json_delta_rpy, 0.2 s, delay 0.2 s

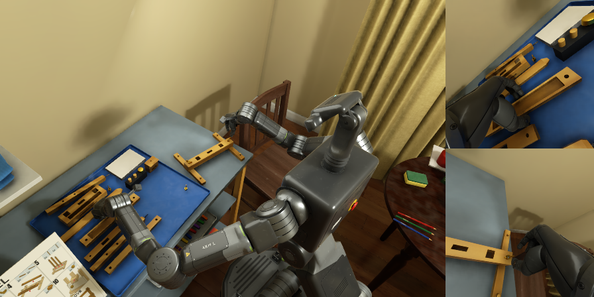R 546 -161 110, 0 0 -100, 93 -37 0, 13, tips 15 28 124, 15 66 125, 6 44 75, -10 40 66, -21 39 60. L 567 479 26, 0 0 -100, -98 -17 0, 46, tips 15 -16 124, 24 -77 125, 6 -77 125, -10 -40 66, -22 -40 59. Base. Camera -166 699 1137, 46 -53 -72, -70 -71 7

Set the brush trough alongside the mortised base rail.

{"right": {"position": {"x": -0.3, "y": -0.3, "z": 0.3}}, "left": {"grip": 0.47}}
